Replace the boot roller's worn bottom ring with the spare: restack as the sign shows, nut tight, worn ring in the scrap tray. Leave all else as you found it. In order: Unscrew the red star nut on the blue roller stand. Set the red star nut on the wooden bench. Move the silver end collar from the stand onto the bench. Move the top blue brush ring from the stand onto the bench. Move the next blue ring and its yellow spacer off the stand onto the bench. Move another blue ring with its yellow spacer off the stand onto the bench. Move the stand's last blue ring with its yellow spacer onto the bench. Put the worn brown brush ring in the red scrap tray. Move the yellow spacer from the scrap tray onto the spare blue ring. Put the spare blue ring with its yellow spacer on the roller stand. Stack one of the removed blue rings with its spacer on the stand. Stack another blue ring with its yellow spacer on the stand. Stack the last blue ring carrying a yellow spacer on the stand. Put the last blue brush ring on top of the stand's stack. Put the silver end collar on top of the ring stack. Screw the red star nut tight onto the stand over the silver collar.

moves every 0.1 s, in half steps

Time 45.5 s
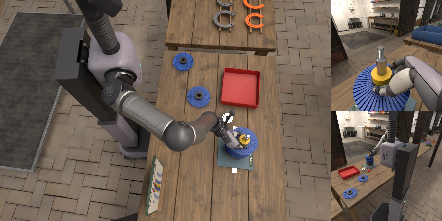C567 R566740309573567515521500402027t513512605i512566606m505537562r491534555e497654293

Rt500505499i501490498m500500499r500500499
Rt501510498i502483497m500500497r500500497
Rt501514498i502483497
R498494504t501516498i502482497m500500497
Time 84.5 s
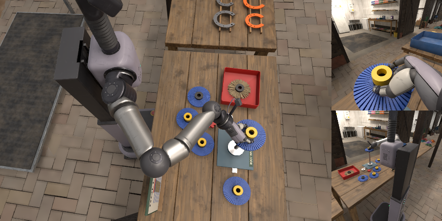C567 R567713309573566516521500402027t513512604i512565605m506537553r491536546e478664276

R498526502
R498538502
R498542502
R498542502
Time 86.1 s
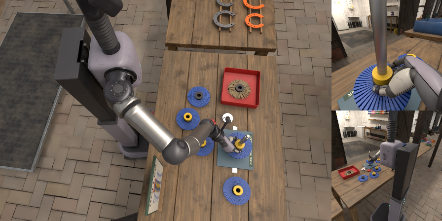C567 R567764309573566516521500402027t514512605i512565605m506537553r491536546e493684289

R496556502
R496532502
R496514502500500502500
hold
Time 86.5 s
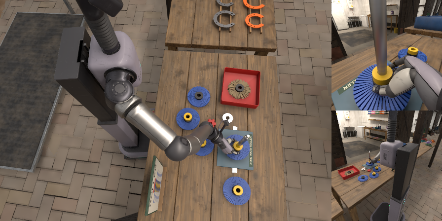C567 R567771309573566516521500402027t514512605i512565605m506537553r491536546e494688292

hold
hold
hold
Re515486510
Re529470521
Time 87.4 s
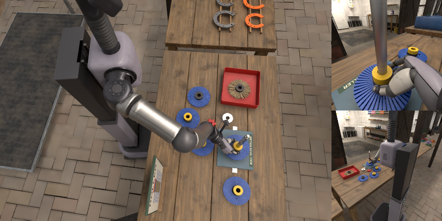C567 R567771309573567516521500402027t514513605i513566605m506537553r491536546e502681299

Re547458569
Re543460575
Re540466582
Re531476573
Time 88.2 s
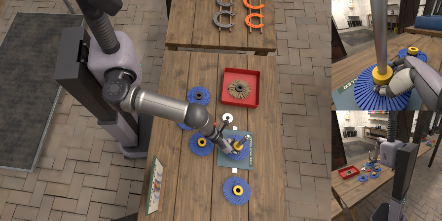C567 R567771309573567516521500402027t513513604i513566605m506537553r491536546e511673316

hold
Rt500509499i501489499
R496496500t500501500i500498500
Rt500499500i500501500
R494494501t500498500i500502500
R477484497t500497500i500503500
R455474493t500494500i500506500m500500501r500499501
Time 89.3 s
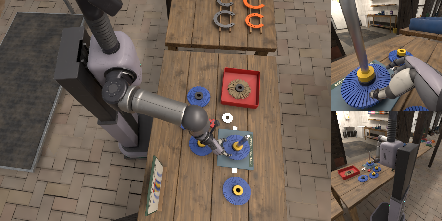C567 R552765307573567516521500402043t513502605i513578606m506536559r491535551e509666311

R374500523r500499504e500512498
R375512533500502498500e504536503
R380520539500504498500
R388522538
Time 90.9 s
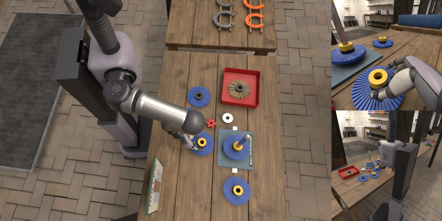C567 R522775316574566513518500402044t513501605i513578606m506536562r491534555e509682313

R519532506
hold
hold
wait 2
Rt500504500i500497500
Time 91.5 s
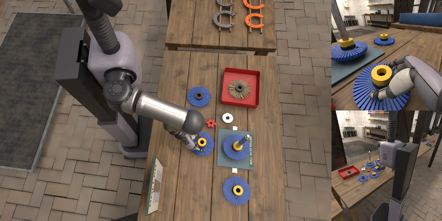C567 R524779316573567513518500402044t513501605i513578606m506536562r491534555e509685314

Rt500511500i500489500
Rt500511500
Rt500510500i500490500
Rt500509500i500490500
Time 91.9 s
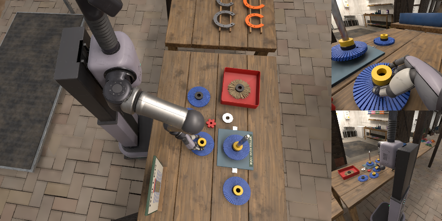C567 R524779316573567513518500402028t513511605i513567606m506536562r491534555e509685314

Rt500505500i500499500
R498500502t500503500i501494499
Rt500509499i501488498m500500498r500500497
R500496502t500513498i501483497m500500497
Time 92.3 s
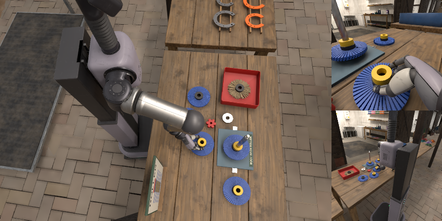C567 R524779316573566513518500402026t513512605i513565606m506536562r491534555e509685314

R500474502i501485497
R504446502t500512498i501488498m500500497r500500498
R514410498t501508499i501492499r500500498
R526386495m500500497r500500498
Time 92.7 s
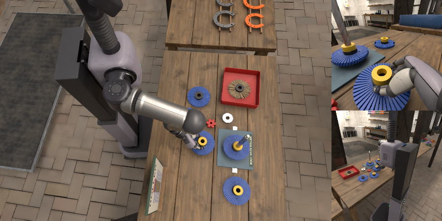C567 R525772316573567514518500402026t512512605i512564605m506536558r491534551e509678313

R536370494t501510499i501491499r500500498
R540364495500498500500t501512498i501489498m500500497r500501498
R542362495t501513498i502487498r500501498
R544362495t501515497i502485497m500500498r500501498e450350488
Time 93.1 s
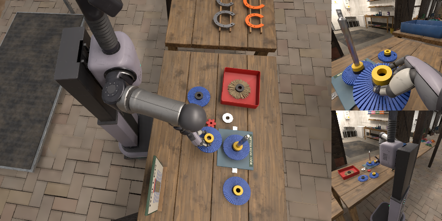C567 R531751315573567514519500402026t513512605i512564605m506536555r491535549e507655309

R543364493t501516497i502484497m500501498e439354495
R545364493498498498500t501517497i502483496r500501499
R546362495
R548362494
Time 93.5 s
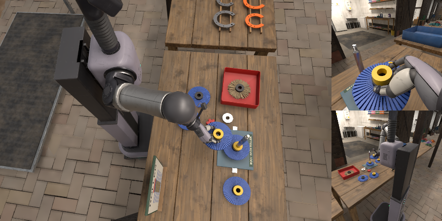C567 R539729314573567514520500402026t512513604i513564605m506537553r491536547e496632308

R551366492500498500500
R561378491
R583404486
R603436484500498498500
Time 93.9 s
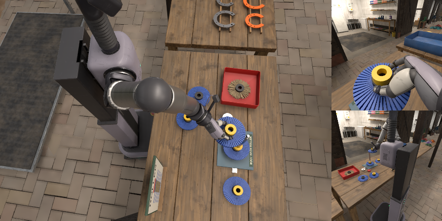C567 R548710312573567515520500402026t512513604i513564605m506537553r491536547e482617310

R607474483
R597506486
R567530490
R538540495
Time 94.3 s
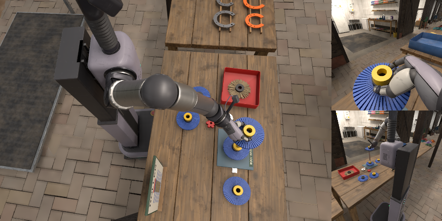C567 R564708309573567515521500402026t512513604i513564605m506537553r491536547e487620313

R514532500
hold
Rt502516497i501484497
hold
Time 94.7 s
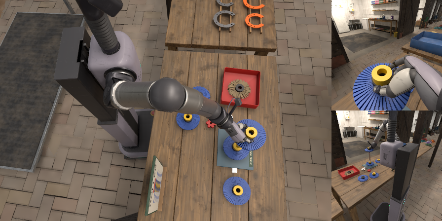C567 R566713309573567515521500402026t512513604i513564605m506537553r491536547e490623312

hold
R498512500
R498526502
R500538502
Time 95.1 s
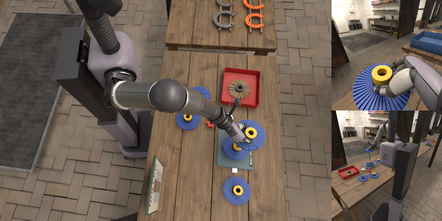C567 R566714309573567515521500402026t513513604i512564605m506537553r491536547e492625312

R500542502
R500542502
R498544502
R498554502
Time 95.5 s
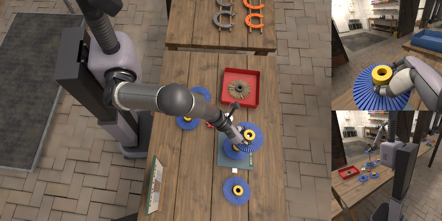C567 R567722309573567515521500402026t513513604i512564605m506537553r491536547e496630311

R498568502
R498588502
R498604502
R496614502
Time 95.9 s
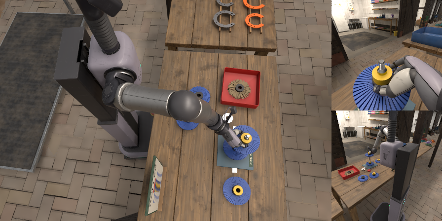C567 R567735309573567515521499402026t513513604i512564605m506537553r491536547e502640311

R496616502
R496610502
R496598502
R496576502
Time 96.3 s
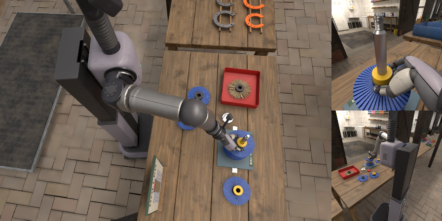C567 R567753309573567515521499402026t513513604i512564605m506537553r491536547e508657312

R498554504
R498530502
R498514502t500516497
hold
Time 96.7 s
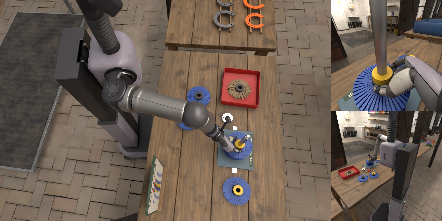C567 R567761309573566515521499402026t513513604i512564605m506537553r491536547e510663313

hold
hold
Rt500512498i502487498
R498498502t500504500i501496500
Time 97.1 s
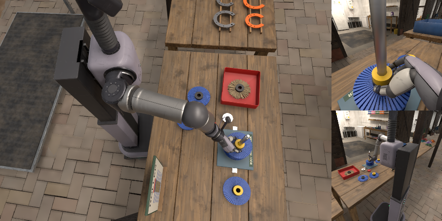C567 R567761309573566515521499402026t513513604i512564605m506537553r491536547e510663313

Rt500499500i500501500
R496494502t500498500i500502500
R480480498t500497500i500503500
R459464493t500496500i500503500
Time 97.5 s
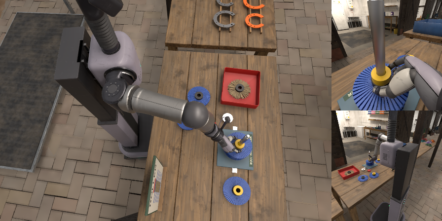C567 R565759309573567515521500402030t513510604i512568606m506537553r491536547e510663313

R444454483500502500500t500490500i500511500m500499504r500499504
R440456471500504500500i500509500m500499506r500498505
R455478445500510500500t500494500m500499506r500498506
R472504421500516500500m500500505r500499504
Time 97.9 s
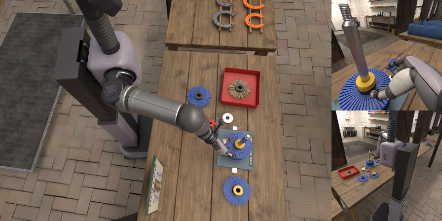C567 R557754303573567513518500402043t513501605i512577606m506536559r491534553e506656308

R486528397500524500500m500500504r500500503
R494542382500528500500
R497546373500530500500
R497548371500530500500
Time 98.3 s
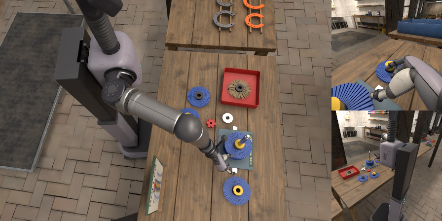C567 R556761283575567502503500400043t513501605i512577606m506536562r491534555e504661301

R497548371500530500500
R497546377500528500500
R498536398500522500500
R497526424498516500500
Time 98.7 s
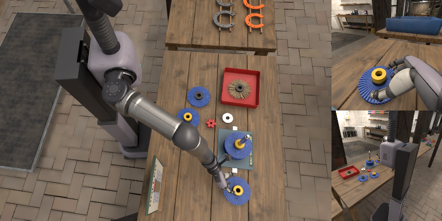C567 R556768264574567492488500401043t513501605i512577606m506536562r491534555e502670297

R497514454498510500500
hold
hold
R498500500500502500500
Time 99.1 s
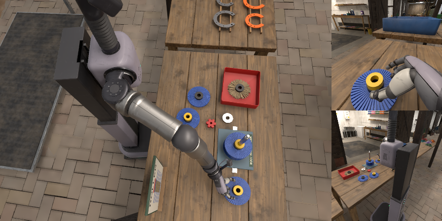C567 R556769259574567489485500401043t513501605i512577606m506536562r491534555e501673297

hold
hold
hold
R514518498
R526538497
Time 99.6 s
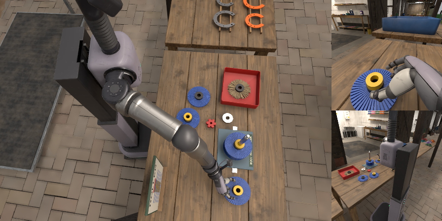C567 R557770259574567488485500401043t513501605i512577606m506536562r491534555e502674297

R532550496
R528548497
R518532500
hold
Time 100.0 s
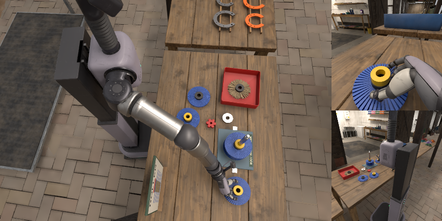C567 R561778258574567488485500401043t513501605i512577606m506536562r491534555e502684301

R502504502
hold
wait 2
Rt500503500i501498500
Rt500508501i501493501m500500498r500500499
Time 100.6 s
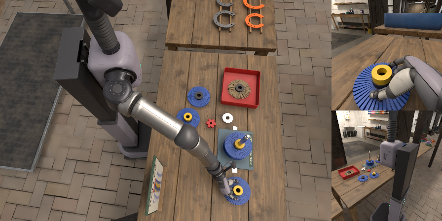C567 R562779258574567488485500401043t513501605i513577606m506536562r491534555e502685301

R498498500t499500500i500501500m499500500r500500501
hold
R500498498t499496499m500500501
R500498500t499497499
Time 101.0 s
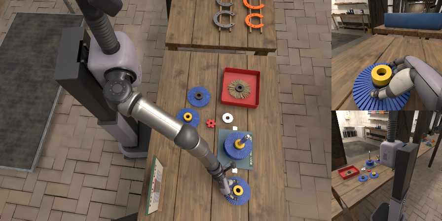C567 R562779258574567489485500401042t513502605i513577606m505536562r491534556e502685301

Rt500497500
Rt500498500
hold
Rt500510500i500493500
Rt500512500i500489500
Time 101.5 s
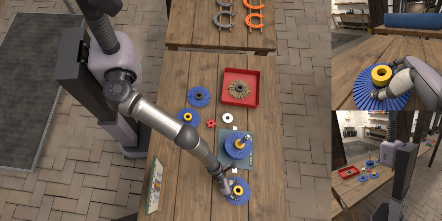C567 R562779258574567488485500401038t513504604i513574606m505536562r491534556e502685301

Rt500512500i500490500
Rt500510500i500490500
Rt500509500
Rt500498500i500499500
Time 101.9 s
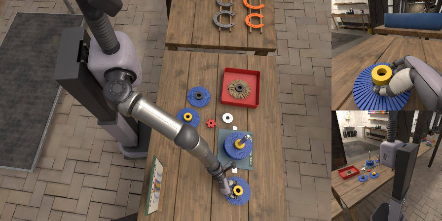C567 R562779258574567488485500401026t513513605i513566606m505536562r491534556e502685301

Rt500503500i501493499r500500499
Rt500510498i501487497m500500498r500500497
Rt500515498i501484497m500500497
Rt500515497i501486497
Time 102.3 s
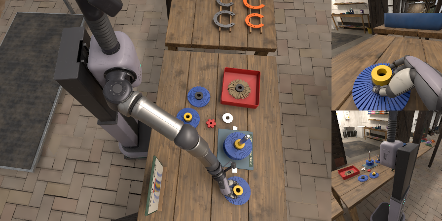C567 R562779258574567488485500401026t513512605i512564605m505536560r491534553e502685301

R498482502t500513498i501489498m500500497r500500498
R498458504t500508499i501493499r500500498
R500424514500496500500m500500497r500500498
R502396530500492500500r500500498
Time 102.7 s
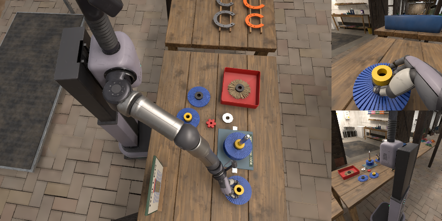C567 R562772259574567489486500401026t512512604i513564605m505536557r491534551e503680300

R503376544500488500500t501509499i501491499m500500498r500500498
R502368554500486500500t501511499i501490499m500500498r500501498e487368491
R503364560500484500500t501512498i501488498r500501498
R503364562500484500500t501514498i501486498m500501498r500501498
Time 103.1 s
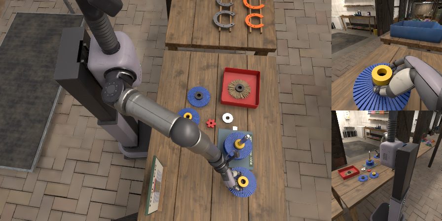C567 R563751267574567495494500400026t513512604i512564605m505536554r491535548e501659298

R506364564500484500500t501515498i501485497
R506364564500484500500t501517497i502483496r500501499
R504366564500484498500m500501499
R504366564500482498500i503484497
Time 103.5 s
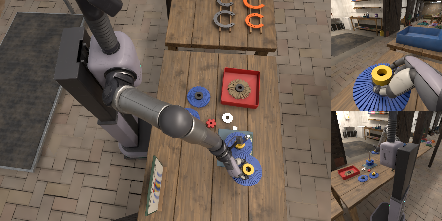C567 R564729278574567502503500400026t513512604i512564605m505538553r491536547e495639300

R504368564498482500500t501516497
R506370570498482500500
R508388586500482500500
R509416606500482500500
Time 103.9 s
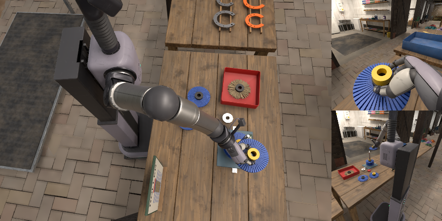C567 R565710290574567510513500401026t512512604i513564605m505538553r491536547e487623307

R510454616500484500500
R511490609500486500500
R508520588500490500500
R505540556
